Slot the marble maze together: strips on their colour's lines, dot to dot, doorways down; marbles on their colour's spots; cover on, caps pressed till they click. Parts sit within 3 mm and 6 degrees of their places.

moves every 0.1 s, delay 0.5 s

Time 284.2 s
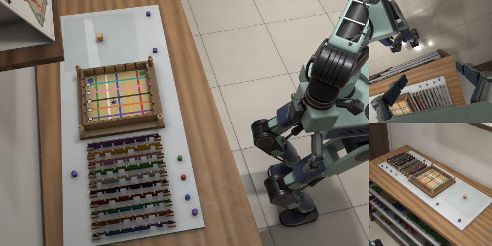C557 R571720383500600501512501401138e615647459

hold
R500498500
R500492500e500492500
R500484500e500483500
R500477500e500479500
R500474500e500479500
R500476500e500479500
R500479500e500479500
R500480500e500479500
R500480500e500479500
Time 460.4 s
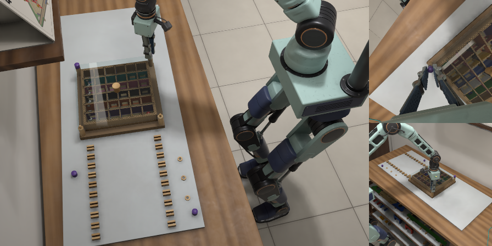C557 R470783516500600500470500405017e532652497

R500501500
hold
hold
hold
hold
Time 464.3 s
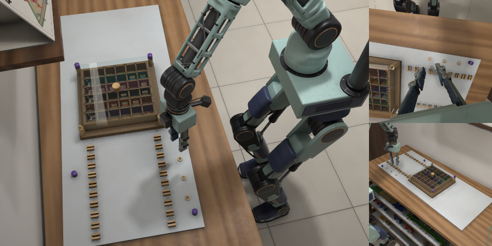C557 R498773414500600501559501419034e546641454

R509518467499491500500
R505527482499495500500
R501532493
R500530498
R500524501
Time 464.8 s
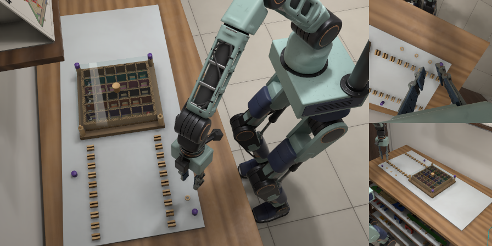C557 R507773382500600501579500439034e545648439

R500516501
R500509500
hold
hold
R500500501
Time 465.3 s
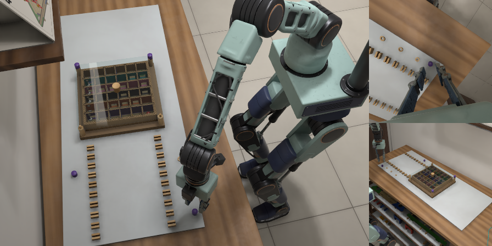C557 R510787372501600501584500446034e541659429

hold
hold
R499507499500500501500
R499515499
R500518500
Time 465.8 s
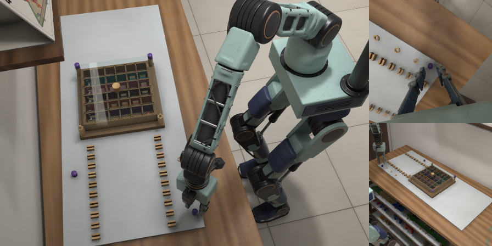C557 R510792372501600500584500446034e540661428

R499514500499500500466
R499508500
hold
hold
hold
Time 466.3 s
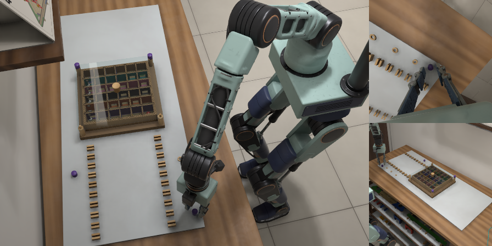C557 R509796372500600500584500446034e540663427

hold
hold
hold
hold
hold
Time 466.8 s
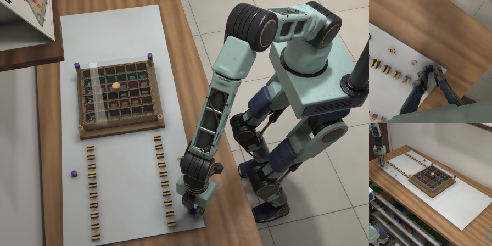C557 R509799372500600499584500446017e538665426

R501498500
R501487500
R500473500
R500458500
R500451504501501500500e510473519
R494460519501506500500
R486478536500511499500
R481491547500513499500
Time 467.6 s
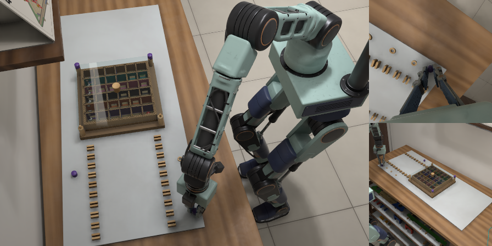C557 R510797372500600499584500446016e539663427

R479498551500514499500
R479500553501515500500
R479500553501515500500
R479500553501515500500
R479500553500515500500
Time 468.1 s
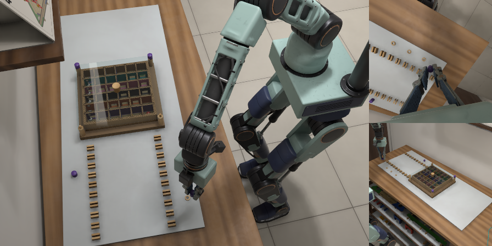C557 R506777380499600499579500439016e543650438

R479500553500516500500
R479500552501515500500
R480500551501515500500
R480500552500515500500
R482500547500513500500
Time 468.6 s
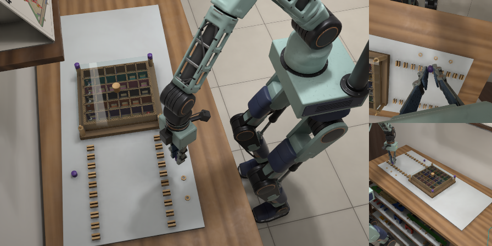C557 R495776408499600500560500420016e542644451

R484501539501511500500
R489503525501507500500
R494506514500504501500
R498505507
R500503503500501500500
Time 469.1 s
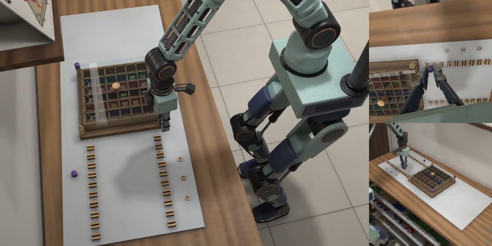C557 R484776437500600500534500406016e540642464

hold
hold
hold
hold
R501501500
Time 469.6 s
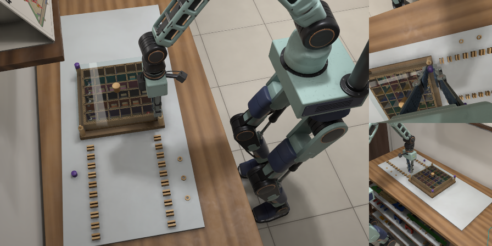C557 R479778450499600500522500402016e538644468

R502502501
R503502501
R503502501
R503502501
R503502501
R502503500
R501503500
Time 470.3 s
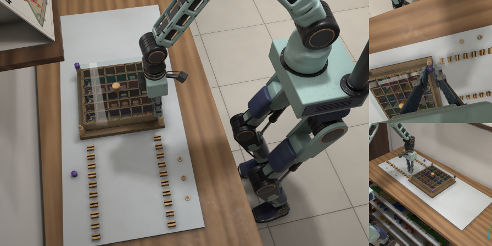C557 R480779450499600500521500402016e538644468

R501504500
R500505500
R500505500
R499505500
R500505500
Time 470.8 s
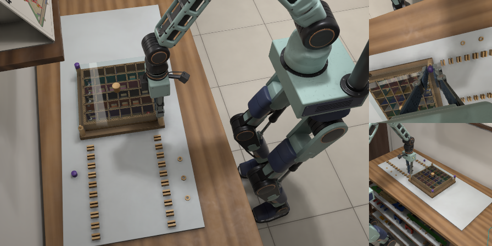C557 R481780451499600500521500402016e538644468

R499505499
R500505499
R499505499
R499507499
R499508499
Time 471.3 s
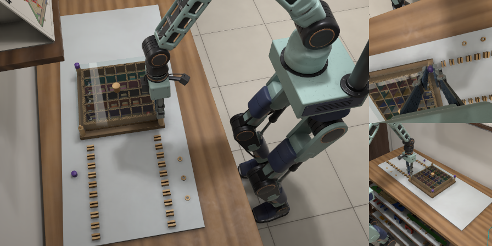C557 R481782451500600500521500402016e536645468

R499500499
hold
hold
hold
hold
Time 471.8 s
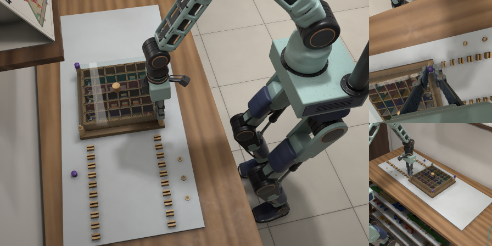C557 R481784451499600500521500402016e535646468

hold
R499500499500500500514
hold
hold
hold
hold
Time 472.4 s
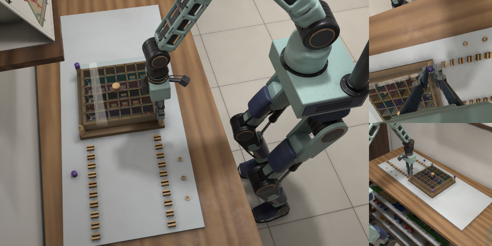C557 R481784451500600500522500402016e535646468

hold
R500496500
R500483500
R495473496499499501504
R480476486499498504500
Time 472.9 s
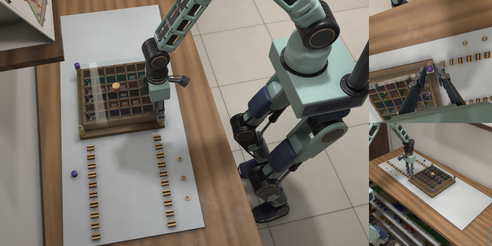C557 R481784451499600500522500402030e535646468

R465485476499496506500
R455493469498495507500
R451497466497494508500
R449499465497494508500
R449500465497495509500
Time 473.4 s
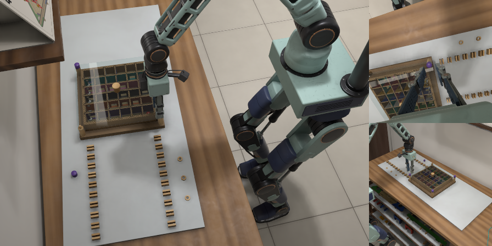C557 R479776449498600499522500403035e539643468

R450500465497495509500
R450500465497494509500
R449500464496494509500
R450500465496494509500
R452500467496494509500
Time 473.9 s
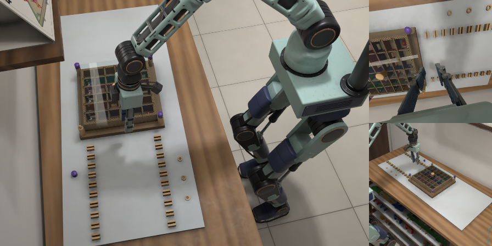C557 R454773432485599495532500405035e532650463

R457504470496495508500
R467514478497497507500
R479524486498498505500
R490530493
R497531498
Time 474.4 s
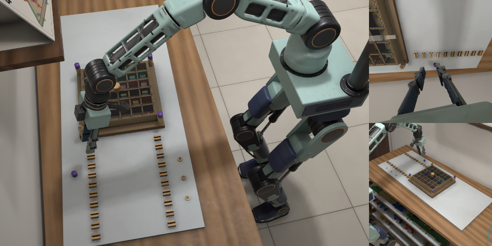C557 R426773413472595487542500409035e520668456

R499526500
R500518500
R500510500
hold
hold
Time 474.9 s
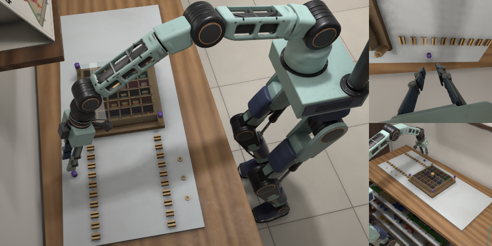C557 R414784405466592482546500411035e513687451

R499500500
hold
hold
R501508499
R502516498
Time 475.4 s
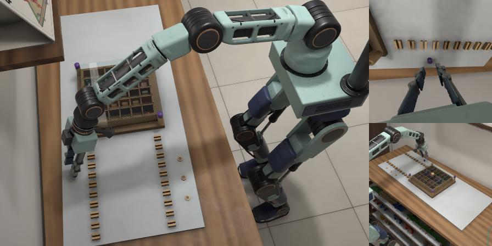C557 R414791405465592482546500411034e512691451

R501519498
R500515499
R500509500
R500503500
hold
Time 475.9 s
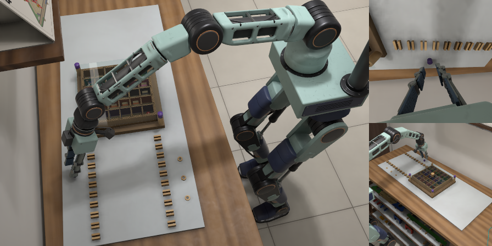C557 R414793405465592482546500411035e512692451

R500500500500500500466
hold
hold
hold
hold
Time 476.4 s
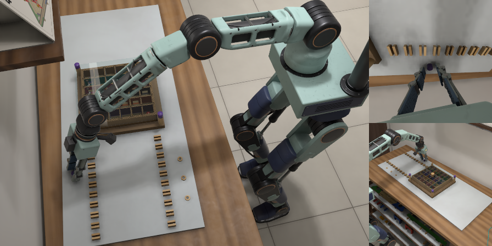C557 R414799404465592482546500411034e511697450

hold
R500498500
R500487500
R500472501
R501457501
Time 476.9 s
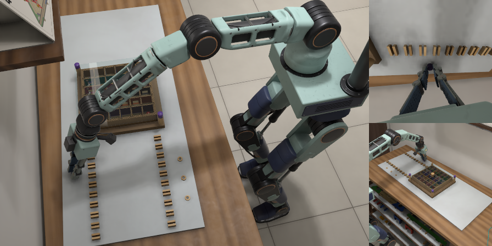C557 R414799404465592482546500411017e511697450

R501452505500501500500
R501464523500505500500
R501482542500509499500
R501495553500511499500
R501499555500511499500
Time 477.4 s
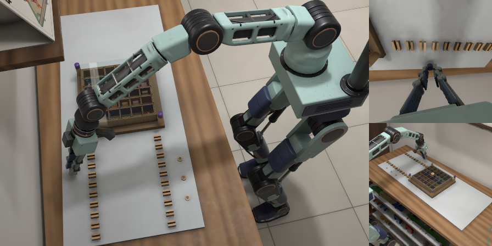C557 R414790404465592482546500411017e512692450

R501500549500510500500
R501501542500509500500
R501504528500507499500
R500506515
R500505506501501500500
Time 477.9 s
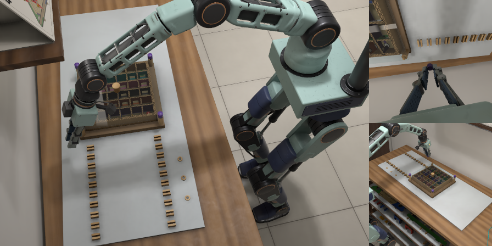C557 R415777423463592487534500406017e516676458

R500502503
hold
R500500500500501500500
hold
hold
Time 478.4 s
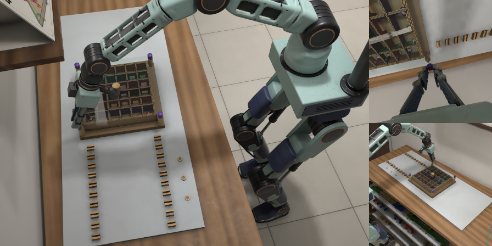C557 R415779439462592491522499403017e516671465

hold
R501501500
R503501500
R504501501
R503501501
